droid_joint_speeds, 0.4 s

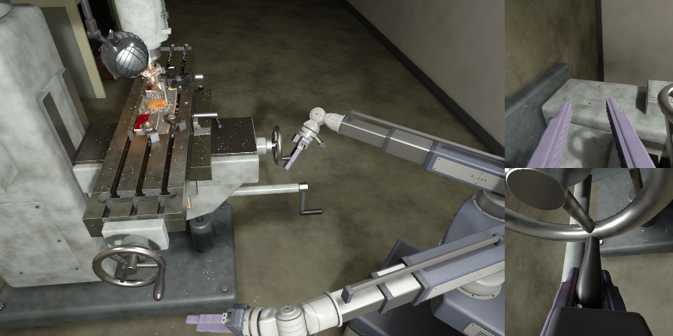R joints -6 127 155 45 -80 -33, 753 70 652, 10 71 -70, 61 -60 -52, 23. L joints 59 70 94 51 -36 -141, 532 766 732, 81 46 -36, 26 27 93, 41. Torso joints 330. Camera 205 952 1551, 48 -58 -66, -77 -64 0

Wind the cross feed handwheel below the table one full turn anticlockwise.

[0.03, 0.006, 0.006, 0.03, -0.04, 0.00, 0.77, 0.00, 0.000, 0.000, 0.00, 0.00, 0.00, 0.49, 0.000]
